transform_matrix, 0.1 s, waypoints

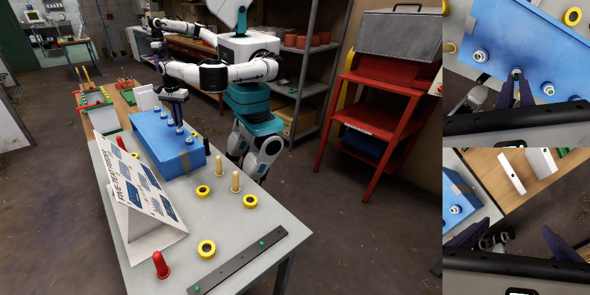R 400 -439 275, 0 0 -100, -50 -87 0, 128. L 427 91 158, 0 0 -100, 75 -66 0, 13. Base. Camera 529 1015 643, -26 -78 -57, -94 34 -4
right matrix: 0.867 -0.498 0.003 0.400 -0.498 -0.867 -0.002 -0.439 0.004 0.000 -1.000 0.275; gripper: 0.128
left matrix: 0.660 0.751 -0.004 0.427 0.751 -0.660 0.002 0.091 -0.001 -0.004 -1.000 0.158; gripper: 0.013
base: 0.000 0.000 0.000

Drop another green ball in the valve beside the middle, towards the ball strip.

right matrix: 0.873 -0.488 0.000 0.400 -0.488 -0.873 0.001 -0.440 0.000 -0.001 -1.000 0.275
left matrix: 0.657 0.754 0.000 0.429 0.754 -0.657 0.001 0.092 0.000 0.000 -1.000 0.151; gripper: 0.010
